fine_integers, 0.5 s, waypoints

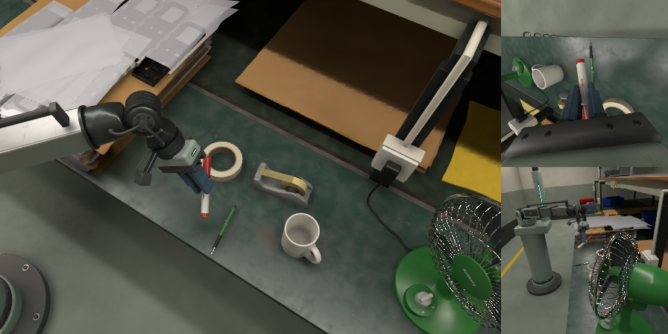R 710 602 151, 51 2 -86, -83 -22 -51, 16. Camera 984 319 909, -24 44 -87, 85 53 3
71002,60169,15113,-21375,16992,-5736,1560

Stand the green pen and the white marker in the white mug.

83645,63360,17685,-15508,21033,-1217,41
